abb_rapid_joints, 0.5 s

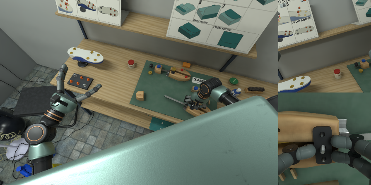R joints -23 43 99 41 -73 -38, 302 -439 53, 0 2 -100, 71 70 1, 19, tips 0 -20 129, 12 16 131, -12 16 131. L joints -20 9 124 92 -40 -5, 467 98 386, 71 -70 10, -65 -70 -31, 126, tips 0 75 145, 12 -74 147, -12 -74 147. Torso joints 879. Base. Camera 112 -22 821, 44 -15 -88, -33 -95 0
T_ROB_R: MoveAbsJ [-23.4,42.8,99.0,41.5,-73.1,-38.4], vmax, fine, tool0;
T_ROB_R: g_MoveTo 19.3;
T_ROB_R: Set_thumb [0.0,-20.4,129.4];
T_ROB_R: Set_index [11.5,16.0,130.8];
T_ROB_R: Set_middle [-11.5,16.0,130.7];
T_ROB_L: MoveAbsJ [-20.5,8.6,123.7,92.2,-39.8,-5.1], vmax, fine, tool0;
T_ROB_L: g_MoveTo 126.1;
T_ROB_L: Set_thumb [0.0,75.1,145.4];
T_ROB_L: Set_index [11.5,-74.1,146.5];
T_ROB_L: Set_middle [-11.5,-74.1,146.5];
Set_torso [879.1];
Set_base [0.0,0.0,0.0];

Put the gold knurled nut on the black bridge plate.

T_ROB_R: g_MoveTo 34.3;
T_ROB_R: Set_thumb [0.0,-26.0,129.5];
T_ROB_R: Set_index [11.5,25.0,130.8];
T_ROB_R: Set_middle [-11.5,25.0,130.7];
Set_base [0.1,-0.1,0.0];
